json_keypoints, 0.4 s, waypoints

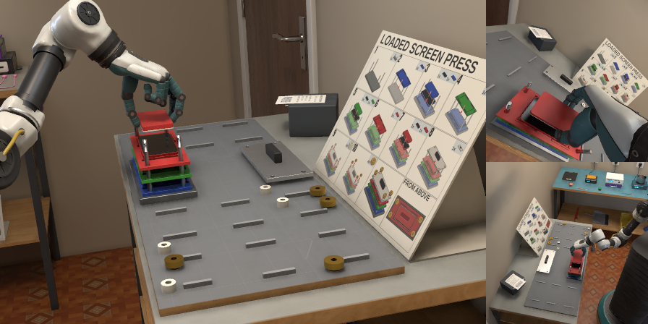R 395 -366 1001, 4 -3 -100, 64 -76 5, 51, tips 15 14 124, 24 80 126, 6 80 125, -10 43 56, -22 42 51. Base. Camera -659 -1096 1327, 84 44 -32, 44 -89 -7
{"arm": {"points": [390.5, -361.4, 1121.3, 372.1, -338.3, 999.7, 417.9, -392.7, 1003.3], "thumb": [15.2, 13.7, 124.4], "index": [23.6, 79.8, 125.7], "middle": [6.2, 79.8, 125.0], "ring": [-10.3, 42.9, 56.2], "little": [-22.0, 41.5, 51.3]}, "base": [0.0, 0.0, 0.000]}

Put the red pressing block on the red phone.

{"arm": {"points": [390.0, -361.2, 1106.7, 376.0, -343.5, 985.5, 412.1, -386.7, 988.1], "thumb": [16.2, 28.9, 122.4], "index": [23.4, 72.3, 124.2], "middle": [6.4, 72.4, 123.2], "ring": [-10.7, 42.4, 55.6], "little": [-21.3, 40.6, 52.1]}, "base": [0.0, 0.1, 0.000]}
